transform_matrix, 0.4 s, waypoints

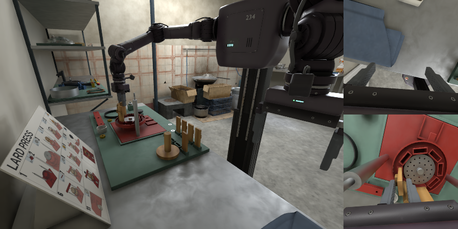R 505 -487 171, -1 0 -100, -22 98 0, 24. L 505 329 265, 0 0 -100, 0 -100 0, 110. Base. Camera 869 387 451, -61 -71 -36, -76 65 0
right matrix: -0.975 -0.220 -0.006 0.505 -0.220 0.975 -0.002 -0.487 0.006 -0.001 -1.000 0.171; gripper: 0.024
left matrix: 1.000 0.000 -0.002 0.505 0.000 -1.000 -0.001 0.329 -0.002 0.001 -1.000 0.265; gripper: 0.110
base: 0.000 0.000 0.000

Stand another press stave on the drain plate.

right matrix: -0.972 -0.237 -0.003 0.499 -0.237 0.972 -0.003 -0.449 0.004 -0.002 -1.000 0.237
left matrix: 1.000 0.000 -0.001 0.505 0.000 -1.000 -0.001 0.329 -0.001 0.001 -1.000 0.265
